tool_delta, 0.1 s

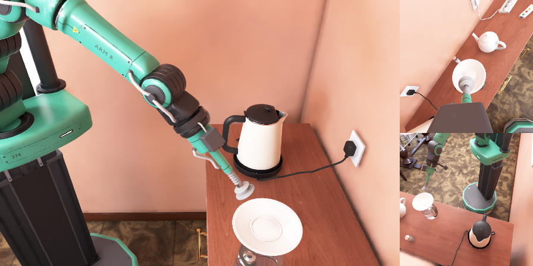R 90 491 455, 58 79 -22, -70 34 -62, 40. Camera 795, 0 60 80, 100 1 0

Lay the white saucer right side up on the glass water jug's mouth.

done
